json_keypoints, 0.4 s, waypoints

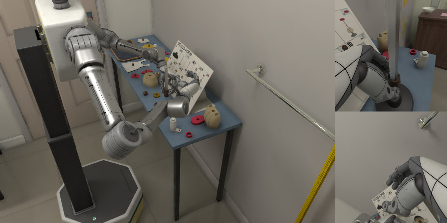R 502 -235 1160, 10 99 -3, 99 -10 4, 37, tips 14 24 134, 26 77 135, 7 77 135, -11 43 71. L 511 -18 922, -39 -35 -85, -68 73 1, 24, tips 15 -29 134, 26 -70 136, 7 -69 135, -11 -47 60. Base. Camera -63 -1262 1916, 32 70 -64, 90 -43 -1
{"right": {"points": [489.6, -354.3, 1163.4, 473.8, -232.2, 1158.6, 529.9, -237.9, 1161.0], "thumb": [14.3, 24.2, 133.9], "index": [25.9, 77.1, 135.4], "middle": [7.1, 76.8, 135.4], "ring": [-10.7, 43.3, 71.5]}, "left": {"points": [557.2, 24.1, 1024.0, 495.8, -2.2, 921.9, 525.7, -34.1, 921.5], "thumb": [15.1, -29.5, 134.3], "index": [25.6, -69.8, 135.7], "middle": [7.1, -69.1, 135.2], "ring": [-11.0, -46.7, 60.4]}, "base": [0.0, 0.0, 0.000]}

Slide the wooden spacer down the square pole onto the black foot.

{"right": {"points": [489.7, -354.2, 1163.6, 473.7, -232.1, 1158.6, 530.1, -237.8, 1161.0], "thumb": [14.5, 24.8, 133.9], "index": [25.8, 77.4, 135.4], "ring": [-10.6, 43.3, 71.6]}, "left": {"points": [556.9, 24.8, 977.3, 501.2, -6.9, 874.8, 520.9, -27.9, 874.6], "thumb": [16.1, -44.5, 130.3], "index": [24.2, -61.9, 133.4], "middle": [6.9, -62.4, 132.5], "ring": [-11.0, -46.8, 60.4]}}
